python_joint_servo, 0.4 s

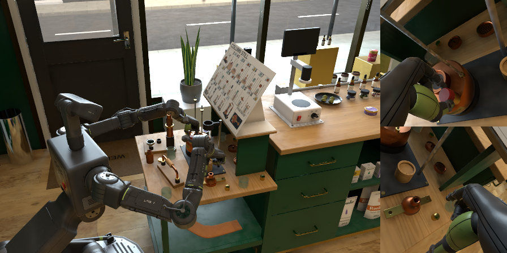R joints 73 56 -46 104 71 -87 23, 521 -278 152, 0 0 -100, 96 26 0, 72, tips 15 -12 123, 15 106 124, 6 44 75, -10 40 67, -21 39 59. L joints 85 10 -62 72 47 -89 46, 619 14 139, 0 1 -100, -100 10 0, 10, tips 15 -30 124, 15 -65 125, 7 -45 63, -10 -43 56, -22 -42 51. Torso joints 202. Base. Camera -263 -1205 1074, 50 70 -50, 81 -59 -1
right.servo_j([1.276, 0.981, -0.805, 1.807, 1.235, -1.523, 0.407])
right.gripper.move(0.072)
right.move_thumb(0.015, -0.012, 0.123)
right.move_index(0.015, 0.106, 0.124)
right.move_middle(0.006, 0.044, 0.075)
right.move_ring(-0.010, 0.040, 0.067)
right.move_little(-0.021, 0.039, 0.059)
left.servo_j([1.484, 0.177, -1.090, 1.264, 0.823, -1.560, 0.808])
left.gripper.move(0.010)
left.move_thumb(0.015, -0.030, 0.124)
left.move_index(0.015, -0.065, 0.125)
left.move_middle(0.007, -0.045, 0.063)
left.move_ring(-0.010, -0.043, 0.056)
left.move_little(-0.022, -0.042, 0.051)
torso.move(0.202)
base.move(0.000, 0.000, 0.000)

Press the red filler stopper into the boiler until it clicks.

right.servo_j([1.277, 0.979, -0.806, 1.804, 1.234, -1.523, 0.405])
right.move_index(0.016, 0.106, 0.124)
right.move_little(-0.022, 0.038, 0.060)
left.servo_j([1.467, 0.183, -1.102, 1.273, 0.817, -1.545, 0.818])
left.gripper.move(0.000)
left.move_thumb(0.020, -0.067, 0.106)
left.move_index(0.023, -0.025, 0.104)
left.move_little(-0.021, -0.041, 0.051)
